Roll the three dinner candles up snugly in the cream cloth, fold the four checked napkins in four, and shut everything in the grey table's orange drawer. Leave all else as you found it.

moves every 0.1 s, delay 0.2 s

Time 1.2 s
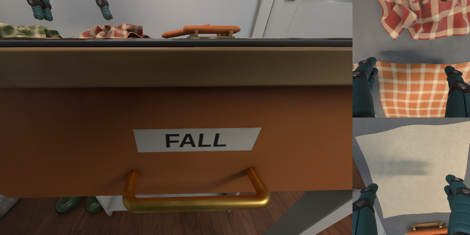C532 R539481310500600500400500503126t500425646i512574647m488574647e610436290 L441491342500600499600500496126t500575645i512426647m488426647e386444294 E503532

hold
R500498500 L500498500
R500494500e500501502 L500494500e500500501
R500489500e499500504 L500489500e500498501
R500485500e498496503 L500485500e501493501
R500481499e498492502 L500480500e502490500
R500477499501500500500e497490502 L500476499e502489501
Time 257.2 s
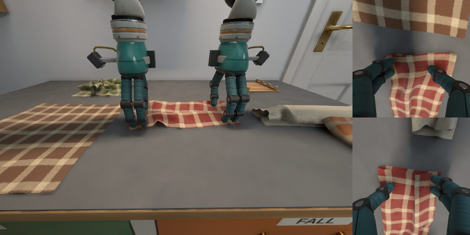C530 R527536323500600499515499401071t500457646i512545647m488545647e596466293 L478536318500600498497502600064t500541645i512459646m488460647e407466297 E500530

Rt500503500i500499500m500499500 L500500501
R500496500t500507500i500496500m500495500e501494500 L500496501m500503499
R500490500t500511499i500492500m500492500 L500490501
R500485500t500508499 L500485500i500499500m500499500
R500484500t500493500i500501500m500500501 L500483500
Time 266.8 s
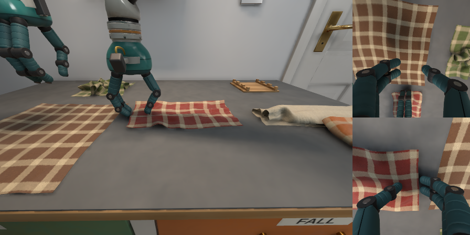C530 R473536322498600500401498489033t500474645i512524647m488525647e547468302 L430514324500600500501500600040t500529645i512472647m488472647e376451272 E500530

Rt500499501
hold
Rt500501501i500499500m500498500
R501503500t500502500i500497500m500497500
R502503500
R503503500500500500500t500503499i500497499m500497499
R503503500500500499500t500510498i500493498m500492498
R502502500t500517495i500487496m500487496
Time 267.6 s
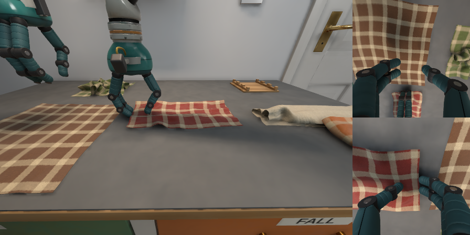C530 R474536322499600500401499489029t500476645i512522646m488522647e547468302 L430514324500600500501500600040t500529645i512472647m488472647e376452272 E500530

R501502500t500521492i500484495m500484495
R502501500t500517493i500486495m500486495
Rt500507498i500492498m500492498
R502499501t500500502i500497501m500497501
R502500501t500497503i500501502m500500501
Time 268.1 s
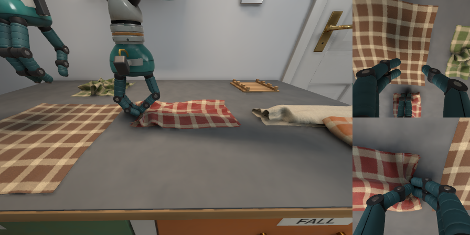C530 R475537322500600500401500489000t500496638i512507642m488507642e548469302 L430514324500600500501500600040t500529645i512472647m488472647e376451272 E500530

Rt500496503i500502502m500501501
Rt500496503m500501501
Rt500496503i500503502m500502502
Rt500496502
hold
Rt500497502m500502501
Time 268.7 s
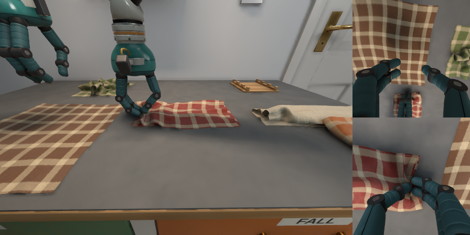C530 R476536322500600500401500489000t500492643i512510645m488509645e548469302 L430514324500600500500500600040t500529645i512472647m488472647e376451272 E500530

Rt500497502
R500498500t500495502i500503501m500503501
R500494500t500492502i500506501m500507501
R500491500t500490501i500509501m500509501
R500491500t500497501i500503501m500504501
R501494500t500491500i500509500m500509500
R501497500t500485500i500515500m500516500
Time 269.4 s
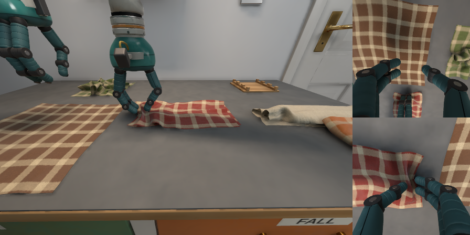C530 R476534322500600500401500489017t500482645i512516647m488516646e549467302 L430514324500600500501500600040t500529645i512472647m488472647e376451272 E500530

R502499500t500481500i500519500m500519500
R503499501t500486500
R505499501m500508500
R505499501
R505499501
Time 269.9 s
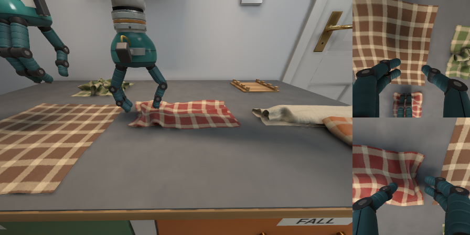C530 R477532322500600500401500489054t500464646i512535647m488535647e550466303 L430514324500600500501500600040t500529645i512472647m488472647e376451272 E500530

R505500501
R505500501
R504500501
R503500500
R502500500
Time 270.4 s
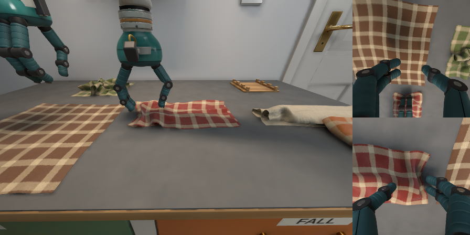C530 R480532323500600500401500489057t500462646i512536647m488537647e552466303 L430514324500600500501500600040t500529645i512472647m488472647e376451272 E500530

R501501500
R500503500
R500504500
R500504500
R500503500
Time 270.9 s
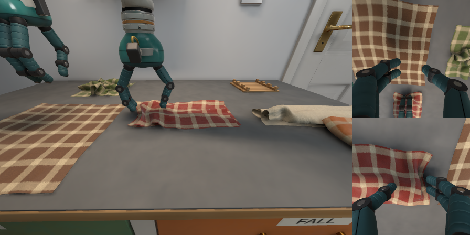C530 R480533323500600500401500489057t500462646i512536647m488537647e553467303 L430514324500600500500500600040t500529645i512472647m488472647e376451272 E500530

hold
hold
R499502500
R499503500500500499500
R499504500
R499504500
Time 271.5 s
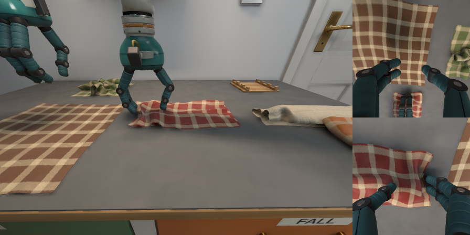C530 R480534323500600500401500489057t500462646i512536647m488537647e553467303 L430514324500600500501500600040t500529645i512472647m488472647e376451272 E500530

R500505500
hold
R500502500
R500502500t500501500i500499500m500499500
R502502500t500504499i500497499m500497499
